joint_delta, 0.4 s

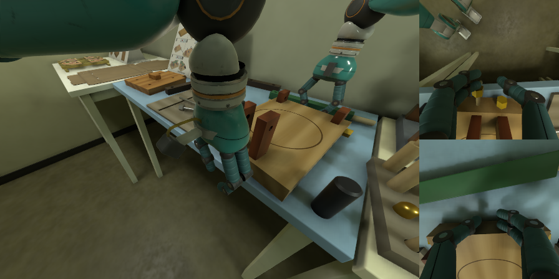R joints 81 46 -81 41 101 -77 153, 598 -326 31, -5 7 -100, -79 -61 0, 26, tips 0 -22 145, 12 21 147, -12 21 147. L joints 72 27 -71 106 66 -90 -51, 354 -16 27, 3 -4 -100, 79 62 0, 28, tips 0 23 146, 12 -22 147, -12 -22 147. Torso joints 479. Base. Head 0 40. Camera 193 1 243, 77 0 -64, 0 -100 0

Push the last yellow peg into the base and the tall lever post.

R500502500508500500507501t500500500i500499500m500500500 L514474502457500503491499t500500500i500500500m500501500 B500500500 E500500
